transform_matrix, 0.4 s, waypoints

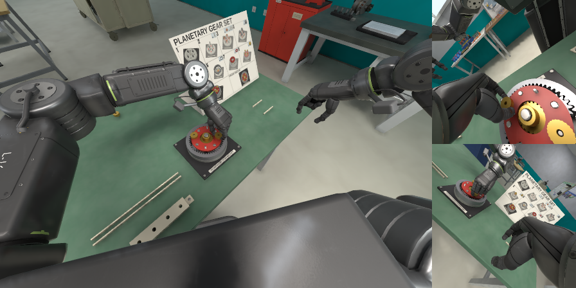R 352 -341 182, 1 0 -100, 82 58 1, 25, tips 12 13 105, 12 66 106, 5 36 62, -9 33 55, -18 33 50. L 408 -89 83, 0 0 -100, 75 66 0, 11, tips 14 -22 104, 13 -55 105, 5 -37 53, -9 -36 47, -18 -35 43. Base. Head -13 57. Camera 121 -17 484, 53 -12 -84, -22 -98 0
right matrix: -0.576 0.818 0.008 0.352 0.818 0.576 0.000 -0.341 -0.004 0.006 -1.000 0.182; gripper: 0.025; thumb: 0.012 0.013 0.105; index: 0.012 0.066 0.106; middle: 0.005 0.036 0.062; ring: -0.009 0.033 0.055; little: -0.018 0.033 0.050
left matrix: -0.662 0.750 -0.003 0.408 0.750 0.662 0.004 -0.089 0.005 0.000 -1.000 0.083; gripper: 0.011; thumb: 0.014 -0.022 0.104; index: 0.013 -0.055 0.105; middle: 0.005 -0.037 0.053; ring: -0.009 -0.036 0.047; little: -0.018 -0.035 0.043
base: 0.000 0.000 0.000
head: -0.218 0.993

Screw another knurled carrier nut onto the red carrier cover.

right matrix: -0.576 0.818 0.007 0.352 0.818 0.576 0.000 -0.341 -0.004 0.006 -1.000 0.182; thumb: 0.013 0.013 0.105; middle: 0.005 0.037 0.062
left matrix: -0.980 0.199 -0.004 0.409 0.199 0.980 0.004 -0.090 0.004 0.003 -1.000 0.084; gripper: 0.014; thumb: 0.014 -0.021 0.105; index: 0.013 -0.057 0.105; little: -0.018 -0.035 0.042
head: -0.215 0.992
